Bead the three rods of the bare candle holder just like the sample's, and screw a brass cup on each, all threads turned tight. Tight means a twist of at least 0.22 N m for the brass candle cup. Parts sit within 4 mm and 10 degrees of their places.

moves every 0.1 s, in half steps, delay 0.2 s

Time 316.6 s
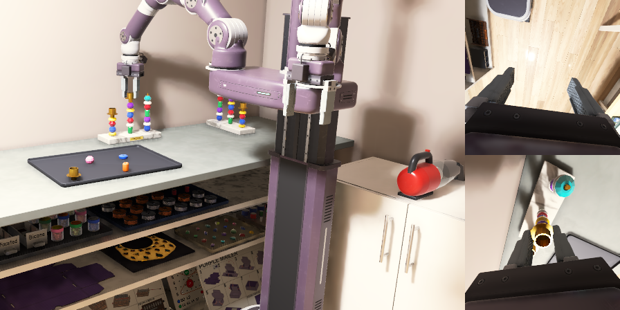C516 R404592777500600500597500475037e444491742 L543560548500600499569499427094e554453595

hold
R502498499
hold
R500498500500506500500
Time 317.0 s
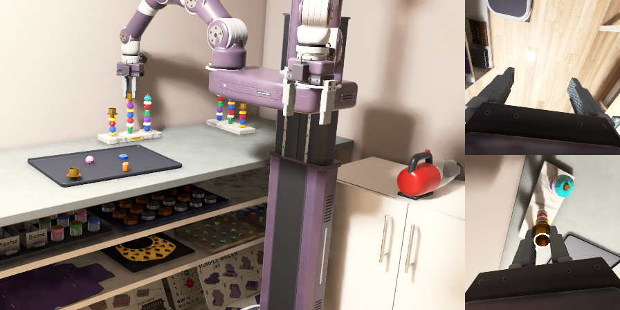C516 R404592777500600500597500474027e444491742 L543560548500600499569500427094e554453595

R500498500500542500500
R500498500500580500500
R500498500502596499500
R500498500502598499500
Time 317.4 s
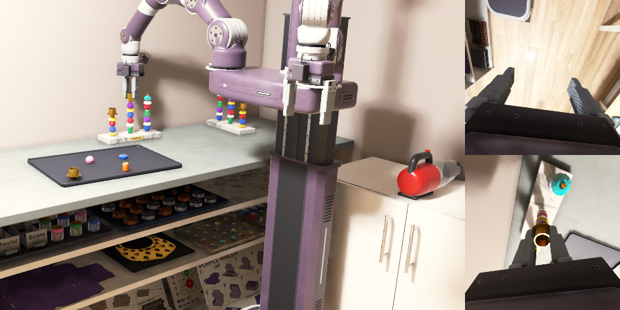C516 R404592777500600500589500454027e444491742 L543560548500600499569500427094e554453595

R500498500500600500500
R500498500500600500500
R500498500500598500500
R500498500500600500500
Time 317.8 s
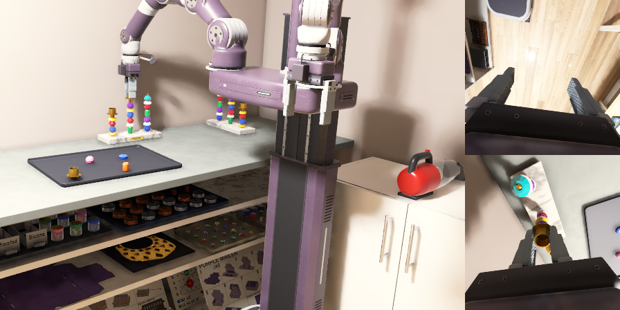C516 R404592777500600500533500405027e444491742 L543560548500600499569500427094e554453595

R500498500502600499500
R500498500502600499500
R500498500500598500500
R500498500500598500500
